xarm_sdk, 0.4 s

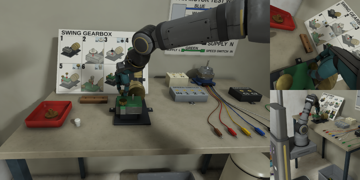R 465 321 937, -2 -1 -100, 86 51 -2, 9, tips 11 24 104, 14 55 105, 6 36 54. Base. Camera -33 319 1179, 90 -8 -42, -7 -100 4
arm.set_servo_cartesian([464.6, 320.8, 937.1, -179.0, -0.1, 120.7])
arm.set_gripper_position(94)
arm.move_thumb(11.4, 24.1, 103.8)
arm.move_index(13.7, 54.7, 105.2)
arm.move_middle(5.8, 36.4, 53.6)
base.move(0.0, 0.0, 0.0)

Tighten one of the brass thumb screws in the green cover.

arm.set_servo_cartesian([465.8, 319.1, 938.1, -180.1, -0.1, 59.1])
arm.set_gripper_position(0)
arm.move_thumb(14.6, 38.4, 99.7)
arm.move_index(15.6, 38.4, 99.7)
arm.move_middle(5.8, 37.4, 52.7)
base.move(-0.1, -0.1, 0.0)
